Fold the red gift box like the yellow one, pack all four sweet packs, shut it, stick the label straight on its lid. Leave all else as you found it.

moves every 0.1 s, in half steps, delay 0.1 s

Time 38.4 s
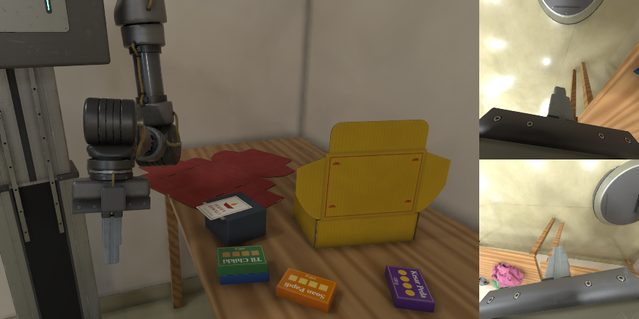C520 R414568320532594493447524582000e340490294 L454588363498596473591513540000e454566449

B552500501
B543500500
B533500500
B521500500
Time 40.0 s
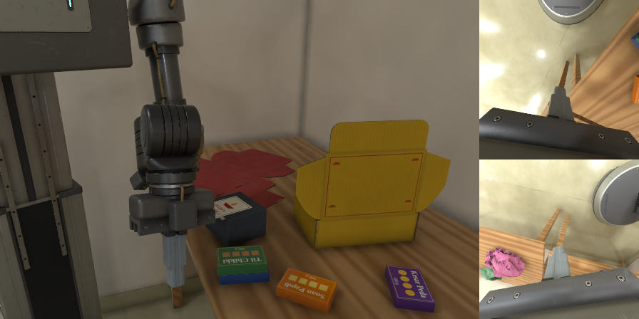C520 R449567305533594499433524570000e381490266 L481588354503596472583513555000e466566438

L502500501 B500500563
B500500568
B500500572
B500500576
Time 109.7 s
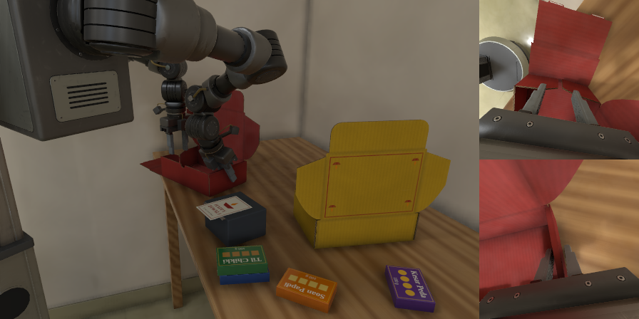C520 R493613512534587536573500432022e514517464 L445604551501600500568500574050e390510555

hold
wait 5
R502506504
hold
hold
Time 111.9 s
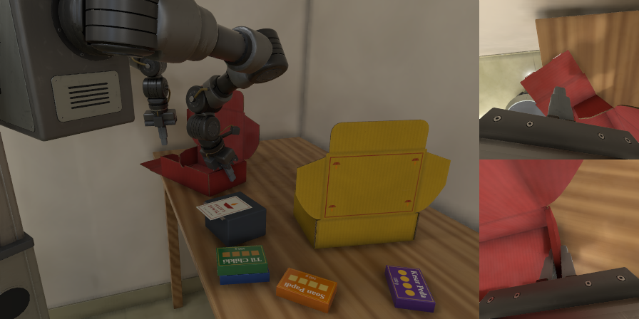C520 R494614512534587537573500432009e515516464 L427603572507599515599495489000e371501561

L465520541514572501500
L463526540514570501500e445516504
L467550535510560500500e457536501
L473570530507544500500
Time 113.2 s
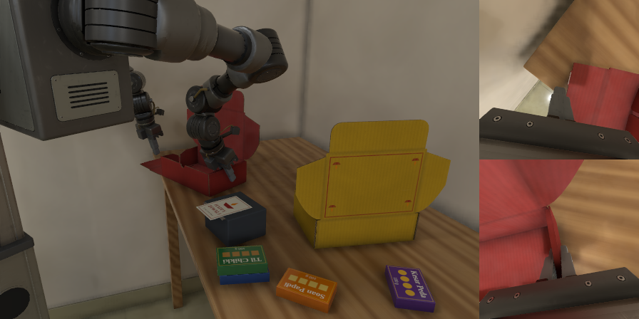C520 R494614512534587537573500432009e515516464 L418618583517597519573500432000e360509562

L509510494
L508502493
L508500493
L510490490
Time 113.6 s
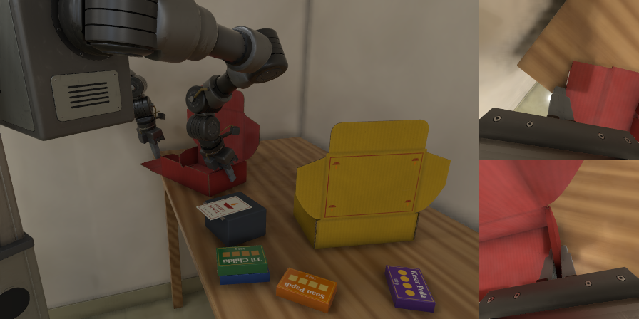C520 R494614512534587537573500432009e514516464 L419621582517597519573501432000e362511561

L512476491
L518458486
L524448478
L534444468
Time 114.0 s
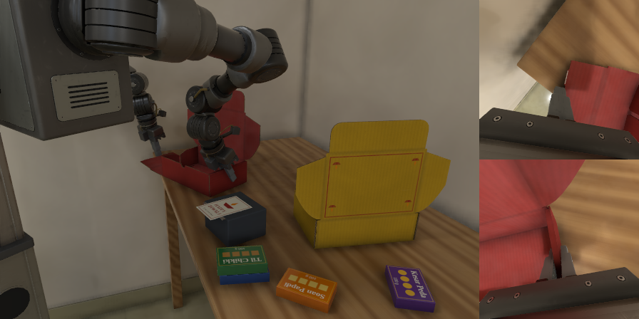C520 R495614512535587536573499432009e515516464 L420617581516597520573502432000e362509562

L543448462
L549460457
L549480457
L539522464
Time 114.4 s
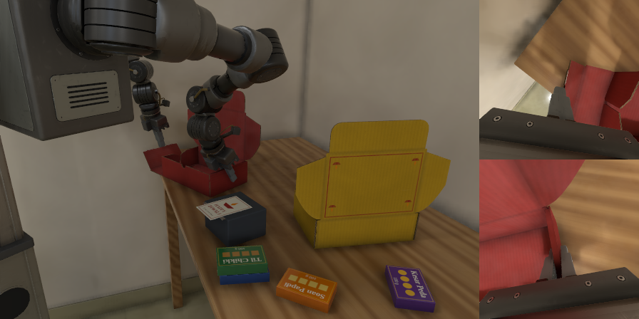C520 R495614512535587536573499431009e515516464 L426606575516597520573502432000e365502562

L521554481e529532494
R496502505 L510574490
L506572495
L504574495
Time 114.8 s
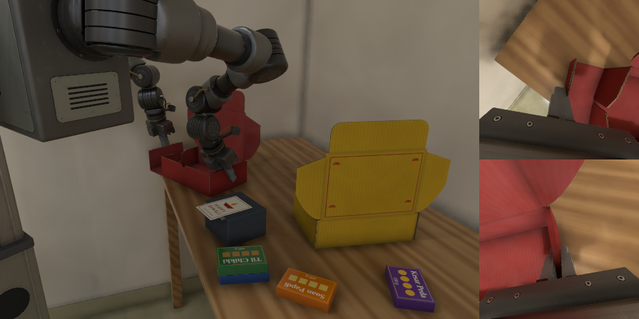C520 R494613512535587536573500431009e514516464 L432610570518597519573500431000e371506561

L512546501
L511502496
R497502498 L508482489
L510472490
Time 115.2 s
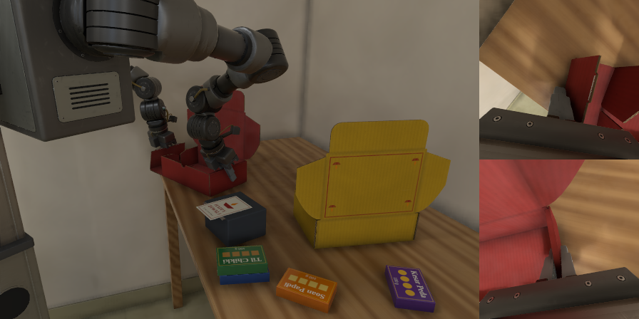C520 R494614512535587536573499432009e515516464 L432620570517597519573501432000e373513560

L512464491
L517460487
L521456481
L529454474
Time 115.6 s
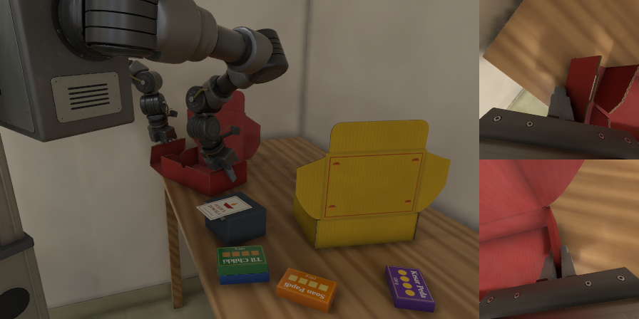C520 R494614512535587536573499432009e515516464 L434613568516597520573501432000e374507560

L537458467
L543466462
L544476460
L531490471
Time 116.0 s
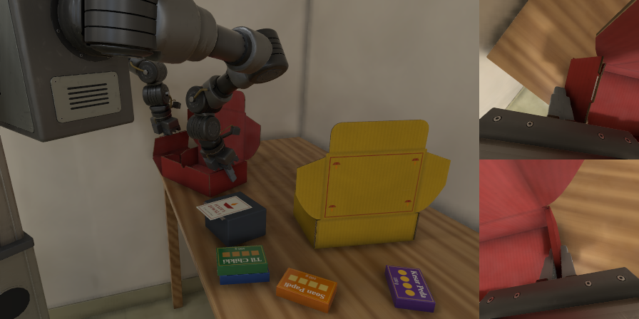C520 R495614512535587536573499432009e515516464 L438605564516597520573502432000e378504560

L513498489
hold
hold
R498502503 L499498502
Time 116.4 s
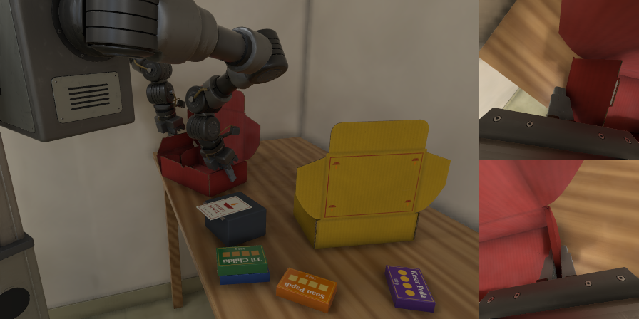C520 R494614512535587536573500431009e514516464 L443604560517597519573501432000e381503559

L501492498
L506468492504500495500e500474500
L513446485509500492515
L521444481514500488500
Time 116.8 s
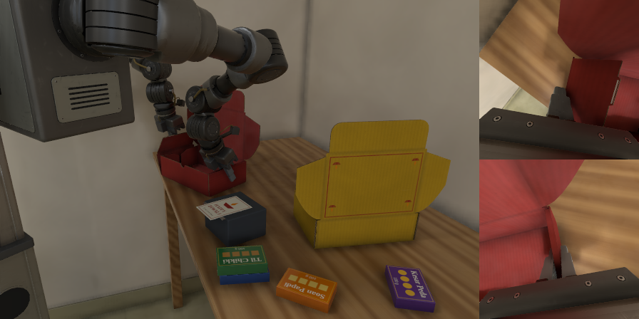C520 R494614512534586537573500432009e515516464 L443600559519596521573500432000e381499559

L524460478514500488536
R501502498 L529482474513500485500
L532496474513500485540
L530512473514500488530
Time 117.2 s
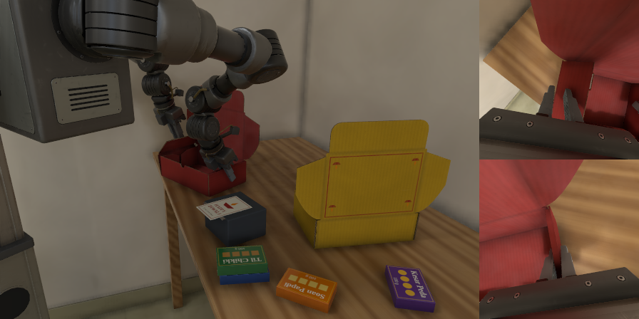C520 R494614512534586537573500432009e514516464 L447593555526592529573500432026e382497559

L526526475512500491520
L519544481508500493500
L513558489504500495490
L501564498
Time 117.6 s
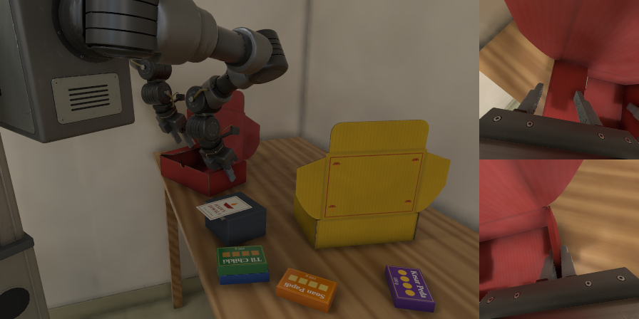C520 R494614512534586537573500432009e515516464 L453598550533588536573501432060e388503557

L494558505500500500479
L490554507
L494544505498502499481e491522498
L491534508e488518499
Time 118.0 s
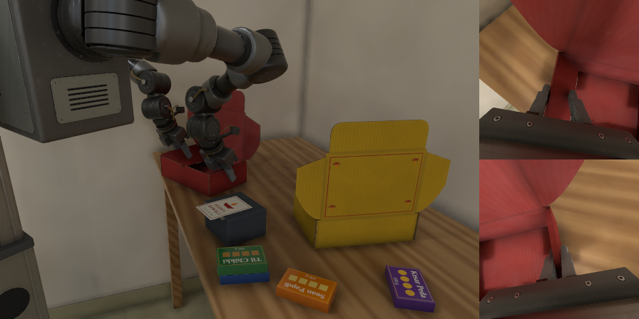C520 R494614512535586536573499432009e515516464 L451610551533587537573501432031e386512557

L494524505498500499490e490512500
L491526506499500502490
L492524507499500502490
L495522504499500502492
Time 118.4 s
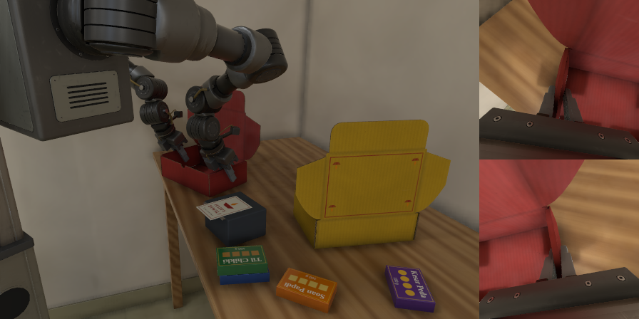C520 R494614512535586536573500431009e514516464 L450612553534586537573501432016e385513557

L497518500497500500494
R496502505 L497516500496500502495
L497516500498500503495
hold
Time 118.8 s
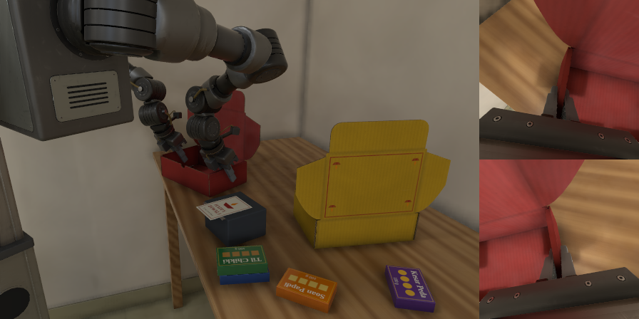C520 R494614512535586536573499431009e514516464 L449613553535586537573500432009e383514557

hold
hold
L498528499498500503507
L497540500
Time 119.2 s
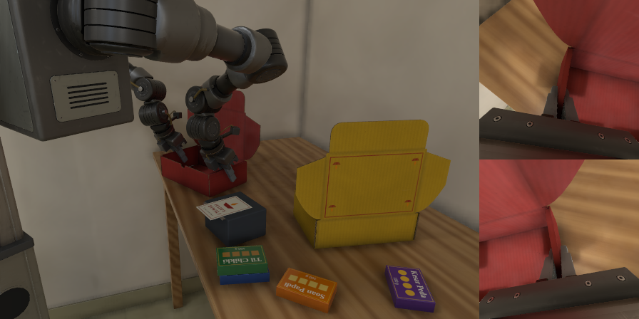C520 R494614512535586536573499431009e514516464 L449613553534586537573500432008e384514557

L495546504499500504500
R498502506 L494552505
L494538508501498506507
L496536509505500504500
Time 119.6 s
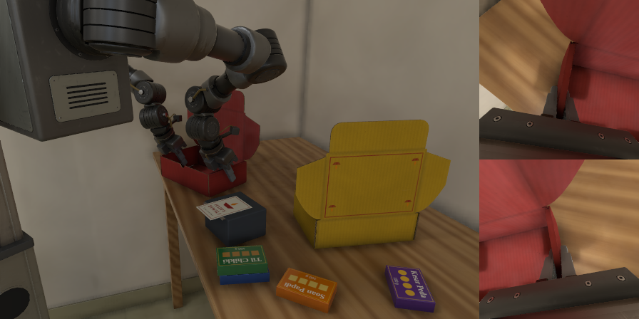C520 R494614512535586536573499431009e514516464 L449616553533587536573501432009e384516557

L497534510
L497534510
L496534512507500500500
L496536512509500502500
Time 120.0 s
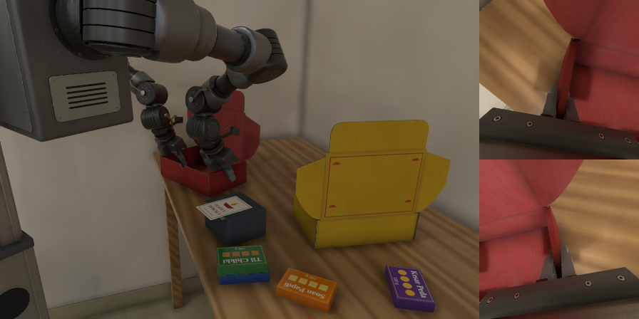C520 R494614512535586537573500431009e514516464 L449617553531588535573502432010e385516556

hold
hold
L496536512512500501510
L495536514515500503514
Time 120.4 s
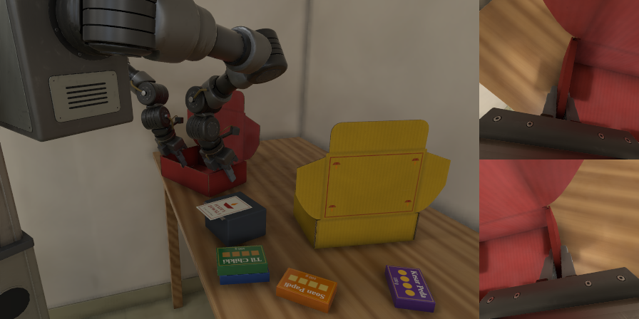C520 R494614512534586537573500431009e514516464 L449617553530588535573502432010e385516556

L494536515517500507500
L495536514518500509500
L501534513521500505500
L501532513520500503500
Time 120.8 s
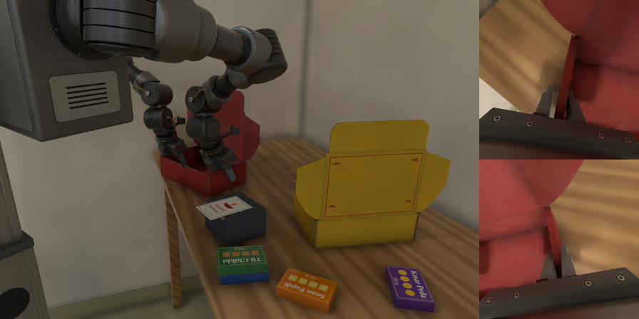C520 R494614512535586537573500431009e514516464 L447618553523589539572511432024e390517554

hold
hold
hold
L508514506509498487500
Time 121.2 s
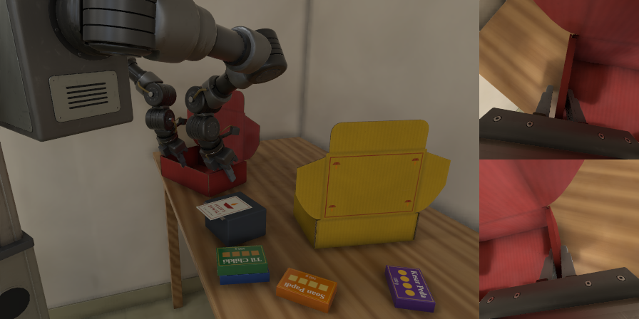C520 R494614512535586536573500431009e514516464 L447618554520589541571516431024e392517553

L513498502503498482500
L514488501500498480500
L514480501498498479476
L507478500496498482500
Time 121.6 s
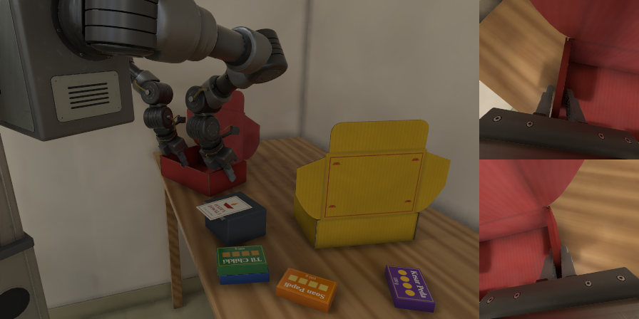C520 R494614512534586537573500431009e514516464 L449616553528588538572508431024e389516555

L503476500497498488500
R498502499 L502486497498500493500
R501504498 L509492494
R518504486 L526496485e522496494
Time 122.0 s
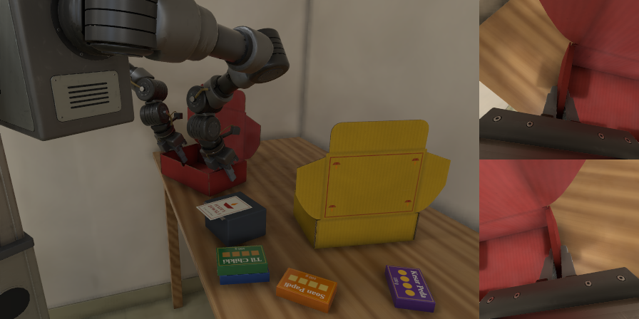C520 R494613512534586538573501432009e515516463 L449613554532587537573502432009e384515557

R537504470496502499500 L547496470498504496500e543498485
R560504452496504499500 L573496455498506496500
R574504443497506500500 L589496446500508497500
R582504439498506499500 L595496441500508497500
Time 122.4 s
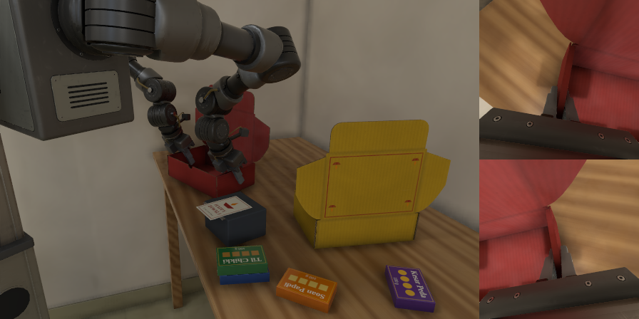C520 R505614504534586537571501430009e525515455 L461614547533587536571502430009e396515552

R582502439497506498500 L595496441498508496500
R582502439497506498500 L595496441498508496500
R581502440496506499500e559500419 L595496441498508496500
R581504438497506500500 L597496440498508496500
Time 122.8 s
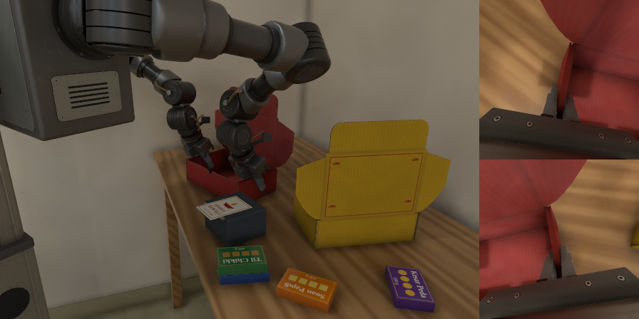C520 R519613494536586536569501428009e535513445 L477614538534587535569502427009e408518545

R579504439497506500500 L594496440
R568502448497506500500 L581494448498506496500
R551502461497506500515 L562494459498506496515e545500456
R528502479 L539496474
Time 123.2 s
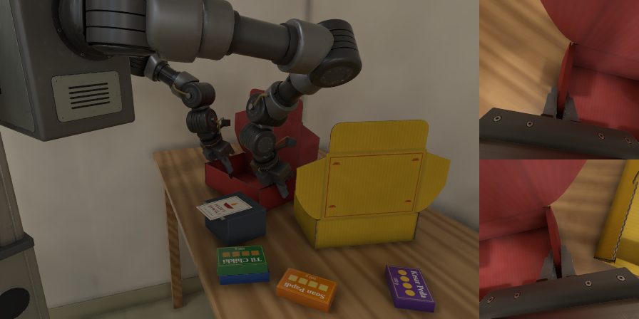C520 R534614482537586534566502425009e545512427 L493613528535587534566502425009e421520533

R510502493
hold
R500500500498500499500
hold
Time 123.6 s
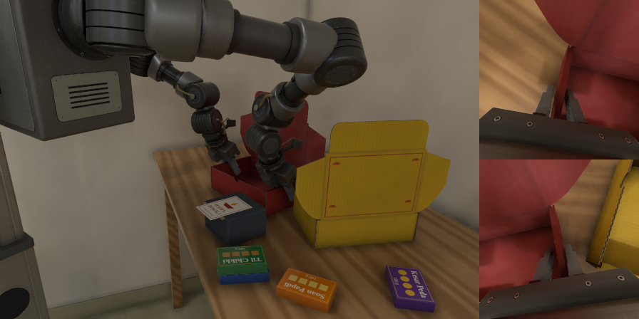C520 R536614481537587533566501424024e547512423 L496613526537587532565500424024e424520530

hold
hold
hold
hold
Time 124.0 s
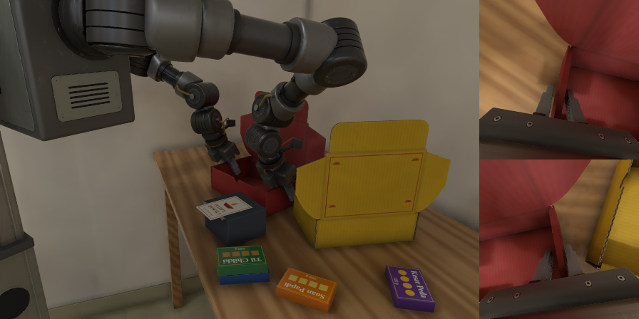C520 R536614480537587533566500425024e547512424 L497613525537587532565500424024e424520530

hold
hold
R498498499
hold
R498498499
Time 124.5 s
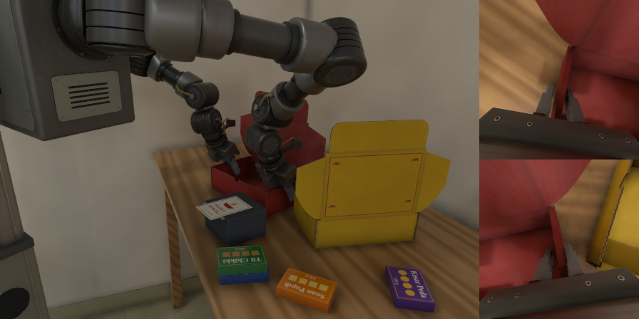C520 R536614480537587533566500425024e547512424 L497613525537587532565500424024e424520530

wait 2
L500498500
R500492500e499490502 L500492500e501492498
R500476500e498476503 L500478500e501476498
R499460502e499460502 L500460500e501462498
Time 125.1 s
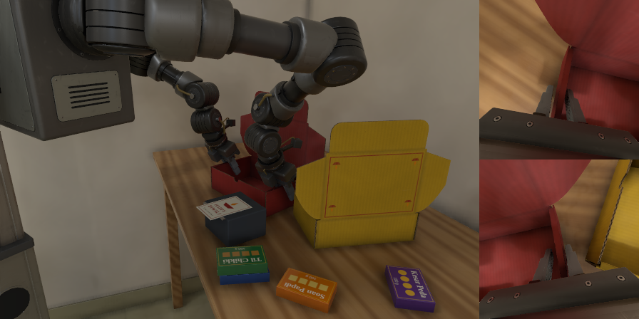C520 R536613480537587533566500425024e547511424 L497612526537587532565500424024e424519530

R498448499e500452500 L498446499e500450500
R498438499e500444500 L498438499e500444503
R498444499e500448500 L500446500e502448501
R500454500e499456502 L500454500e500456500
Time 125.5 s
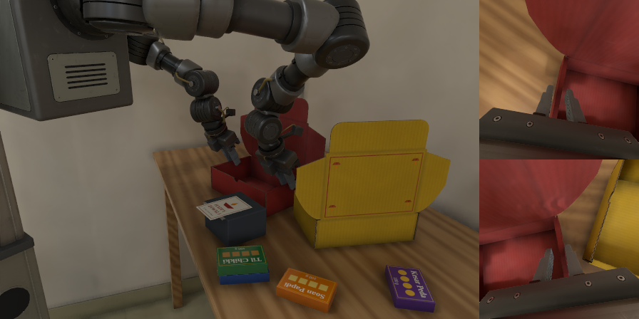C520 R536603480538587533566500425024e547502424 L496603525537587532565500424024e424510530

R500462500e499460502 L500460500e501460498
R502460501e499460502 L500460500e500460500
R500462500e500464500 L500462500e501462498
R500462500e500464500 L500464500e501464498
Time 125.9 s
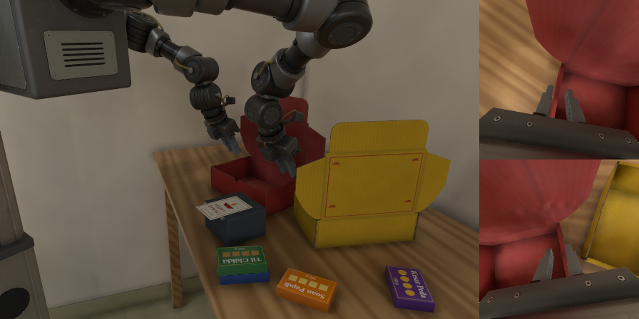C520 R536594480537587533566500425024e547493424 L497594526537587532565500424024e424501530

R498466499e499466502 L500466500e500466497
R499476502e498472503 L500476500e501472496
Re497488500
hold
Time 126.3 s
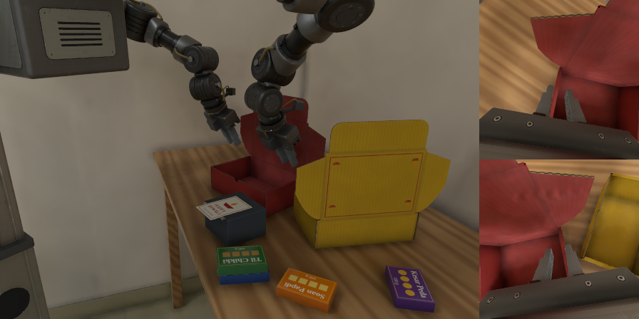C520 R536588480537587533566500425024e547486424 L497587525538587532565500424024e424494530

hold
hold
hold
R475504457498508503540 L450498518494496501494
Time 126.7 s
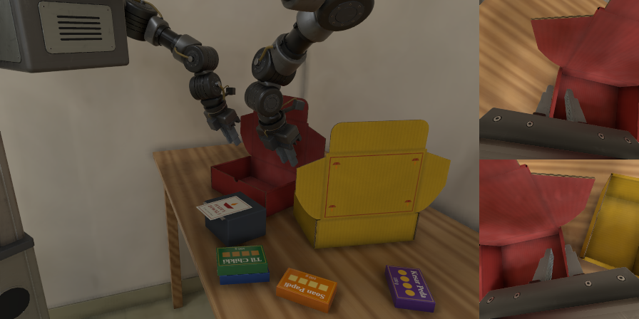C520 R536588480537587533566500425024e546486424 L497587525537587532565500424024e425493530

R448510415494518508540 L401500536487492501500
R432514390493524510540 L370500551484490498500
R431510395493524510540e498536489 L369500550481490499500
R432512390493524510540 L370500551483490500494
